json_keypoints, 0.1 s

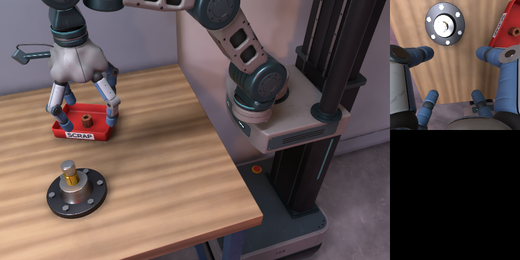R 586 186 230, 0 0 -100, -80 -60 0, 99, tips 0 -59 157, 59 0 157, 0 59 158, -59 0 157. Base. Camera 561 798 704, -23 -69 -68, -95 32 0
{"arm": {"points": [586.8, 185.8, 349.9, 634.0, 222.2, 229.9, 539.0, 150.1, 229.9], "thumb": [0.0, -59.2, 157.1], "index": [59.0, 0.0, 157.4], "middle": [0.0, 59.1, 157.6], "ring": [-59.1, 0.0, 157.2]}, "base": [0.0, 0.0, 0.000]}

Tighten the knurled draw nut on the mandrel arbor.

{"done": true}
